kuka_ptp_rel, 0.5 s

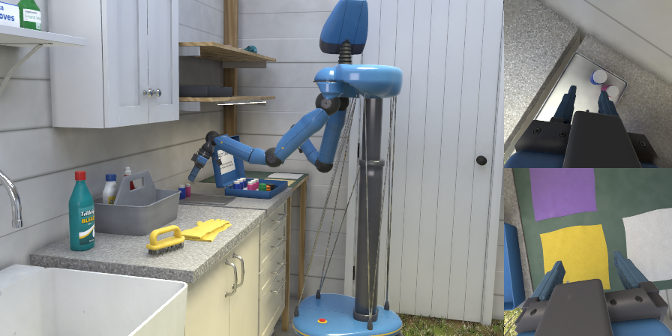R joints 43 10 119 18 -109 -33, 449 -465 112, 44 0 -90, 0 -100 0, 94. L joints -1 38 73 -10 -85 20, 741 248 111, 44 17 -88, 36 -93 0, 44. Torso joints 696. Base. Camera -253 2765 538, 26 -96 -14, -96 -26 1

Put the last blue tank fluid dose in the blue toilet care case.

R: PTP_REL {A1 0.01, A2 -0.02, A3 0.06, A4 0.01, A5 -0.03, A6 0.00}
L: PTP_REL {A1 -1.60, A2 13.51, A3 -26.14, A4 -5.86, A5 9.48, A6 14.73}
